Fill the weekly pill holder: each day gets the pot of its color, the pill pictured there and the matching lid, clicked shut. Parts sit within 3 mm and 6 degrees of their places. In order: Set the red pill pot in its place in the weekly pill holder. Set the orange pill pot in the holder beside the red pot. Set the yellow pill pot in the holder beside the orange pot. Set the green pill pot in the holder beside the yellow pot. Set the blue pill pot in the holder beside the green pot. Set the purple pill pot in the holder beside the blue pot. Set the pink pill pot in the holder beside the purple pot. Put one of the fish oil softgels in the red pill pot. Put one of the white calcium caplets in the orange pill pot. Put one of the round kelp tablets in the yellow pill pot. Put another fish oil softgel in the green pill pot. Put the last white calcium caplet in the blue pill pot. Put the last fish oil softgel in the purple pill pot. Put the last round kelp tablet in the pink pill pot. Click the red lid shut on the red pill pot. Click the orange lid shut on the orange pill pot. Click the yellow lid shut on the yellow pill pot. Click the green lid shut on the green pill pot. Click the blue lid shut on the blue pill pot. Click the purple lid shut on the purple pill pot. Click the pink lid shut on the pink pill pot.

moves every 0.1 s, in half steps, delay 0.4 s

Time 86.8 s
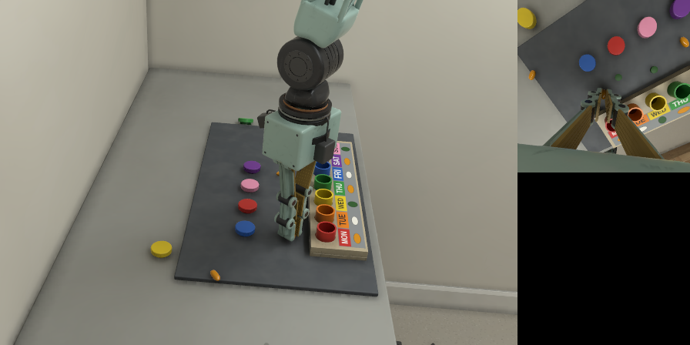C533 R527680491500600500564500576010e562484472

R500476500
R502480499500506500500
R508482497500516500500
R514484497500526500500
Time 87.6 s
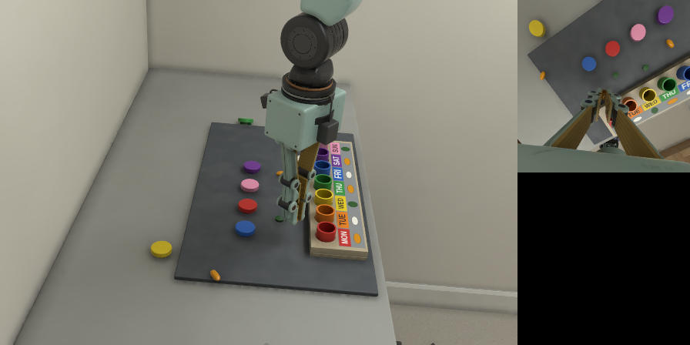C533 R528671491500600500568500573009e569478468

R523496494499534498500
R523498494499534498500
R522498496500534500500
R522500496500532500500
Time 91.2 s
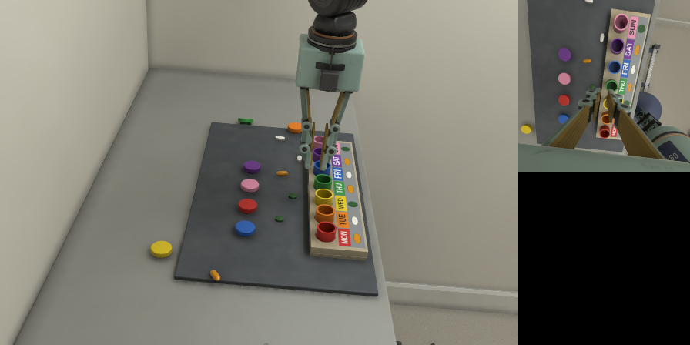C533 R540662529500600498600500493018e584477487

R491522593
R492546567504502501500
R494564536
R497558514
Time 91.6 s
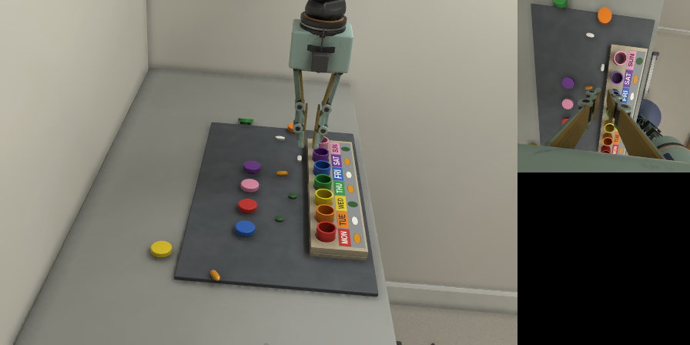C533 R538663551500600498600500493018e584484498

R499538503
R501518497
R499512498
hold
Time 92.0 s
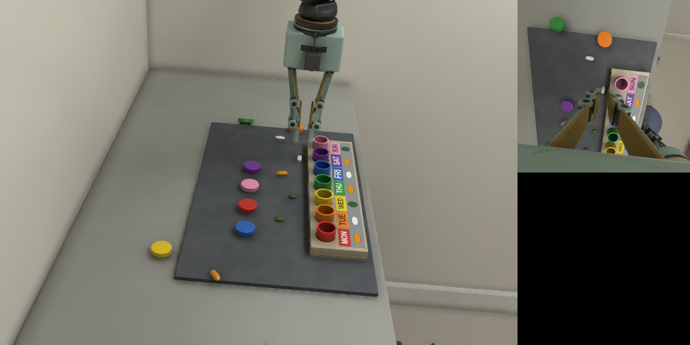C533 R536671565500600498600500492018e581493510

hold
hold
R497494499500496500500
R494488500500490500500
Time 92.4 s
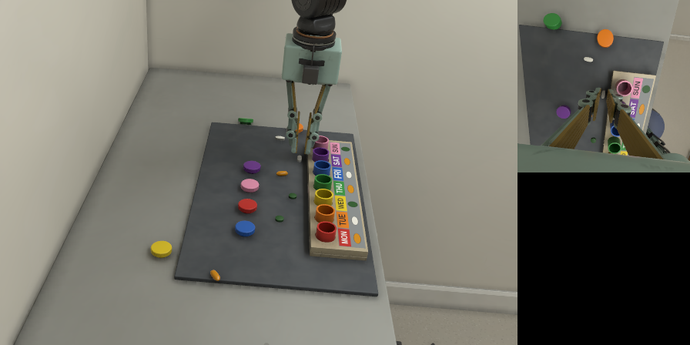C533 R536677566500600499600500492018e579496512

R491486499500478500500
R493488498500468500500
R496490499500462500500
R496492499500462500500
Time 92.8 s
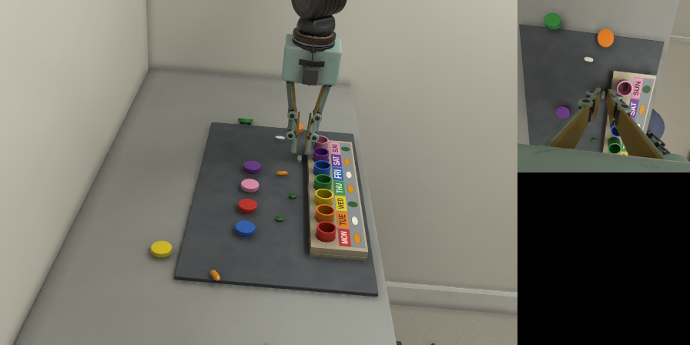C533 R536677566500600500600500493018e579496512

R494494500500462500500
R496494499500462500519
R497494499500464500500
R497496499500464500500
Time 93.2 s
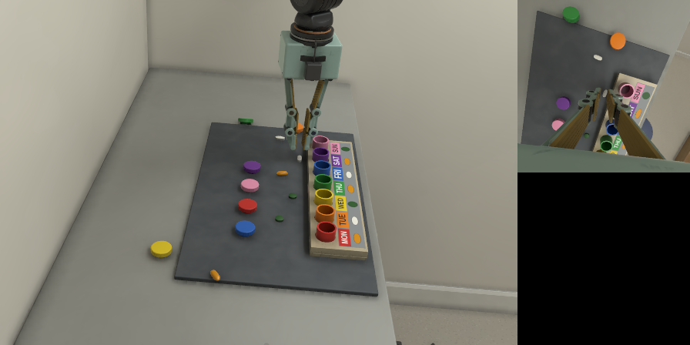C533 R535674565500600500599500515018e579494510

R497498499500462500500
R497500499500462500500
R497500499500462500500
R499500498500462500500
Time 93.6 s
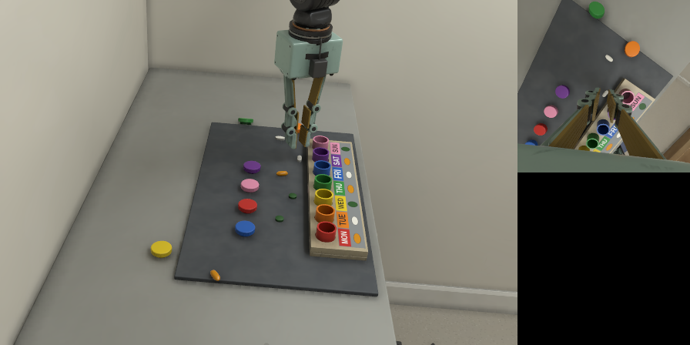C533 R534673565500600500592500539021e579494510

R500502500500464500500
R500502500500464500500
R500504500500462500500
R501504497500462500500
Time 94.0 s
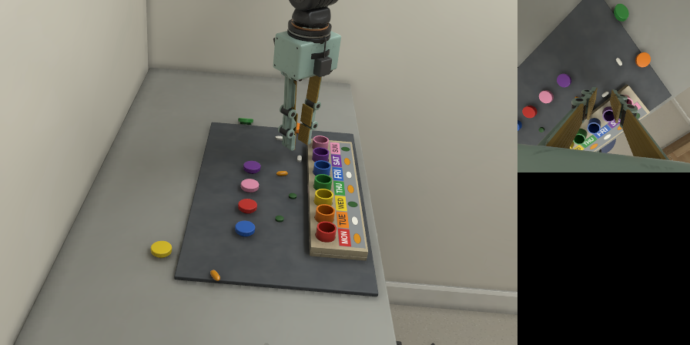C533 R533672565500600500575500566037e578494509

R501506497500464500500
R502506499500464500500
R502508499500462500500
R504508499500464500500
